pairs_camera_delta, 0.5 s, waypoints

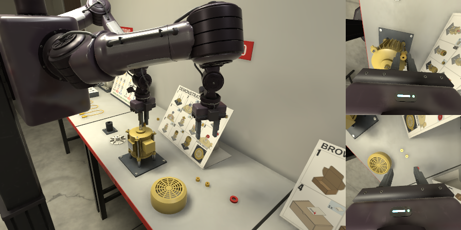R 124 72 767, -2 90 44, 96 -10 25, 56. L -136 38 978, -2 90 43, 72 -28 63, 17. Base. Camera 635, 2 -90 -43

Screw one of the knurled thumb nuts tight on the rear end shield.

R: position x=+0 y=+0 z=+0 rotation rx=+0.0 ry=-0.3 rz=+0.1 | L: position x=+0 y=+1 z=+0 rotation rx=-1.2 ry=+39.5 rz=+18.8 grip=-17 | base forward=+0 left=+0 turn_left=+0.0
